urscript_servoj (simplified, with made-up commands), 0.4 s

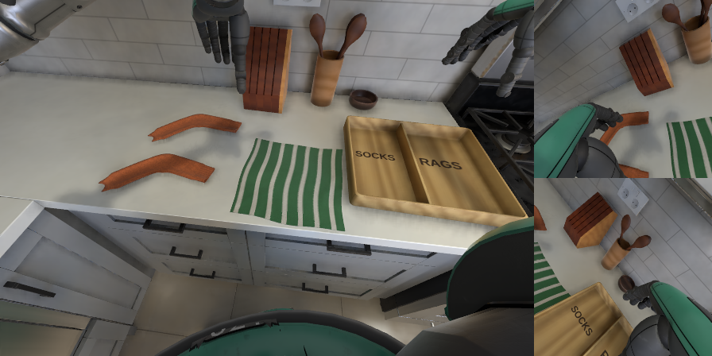R joints 7 67 40 114 74 -102 8, 378 -463 1215, 1 0 -100, 100 1 1, 96, tips 15 -11 123, 21 104 125, 4 105 125, -13 105 122, -28 104 103. L joints 95 12 -70 92 56 -101 70, 496 -58 1204, 0 0 -100, -100 0 0, 96, tips 15 11 123, 21 -104 125, 4 -105 125, -13 -106 122, -28 -104 103. Torso joints 337. Base. Camera 94 -18 1388, 61 -15 -78, -23 -97 1
right: servoj([0.1214, 1.1612, 0.7020, 1.9902, 1.2940, -1.7794, 0.1405])
right: rq_move(0)
right: set_thumb([0.015, -0.011, 0.123])
right: set_index([0.021, 0.104, 0.125])
right: set_middle([0.004, 0.105, 0.125])
right: set_ring([-0.013, 0.105, 0.122])
right: set_little([-0.028, 0.104, 0.103])
left: servoj([1.6541, 0.2085, -1.2176, 1.6015, 0.9752, -1.7638, 1.2267])
left: rq_move(0)
left: set_thumb([0.015, 0.011, 0.123])
left: set_index([0.021, -0.104, 0.125])
left: set_middle([0.004, -0.105, 0.125])
left: set_ring([-0.013, -0.106, 0.122])
left: set_little([-0.028, -0.104, 0.103])
set_torso([0.337])
set_base([0.000, 0.000, 0.0000])

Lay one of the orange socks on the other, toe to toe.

right: servoj([0.1127, 1.0421, 0.6207, 1.9833, 1.2028, -1.5188, 0.0579])
right: rq_move(86)
right: set_thumb([0.015, 0.009, 0.124])
right: set_index([0.021, 0.085, 0.126])
right: set_middle([0.004, 0.085, 0.125])
right: set_ring([-0.012, 0.085, 0.122])
right: set_little([-0.027, 0.091, 0.109])
left: servoj([1.6367, 0.2230, -1.2799, 1.5071, 0.9611, -1.6243, 1.1677])
left: rq_move(87)
left: set_thumb([0.015, -0.009, 0.124])
left: set_index([0.021, -0.085, 0.126])
left: set_middle([0.004, -0.084, 0.125])
left: set_ring([-0.012, -0.085, 0.122])
left: set_little([-0.027, -0.091, 0.109])
set_base([0.000, 0.000, -0.0001])
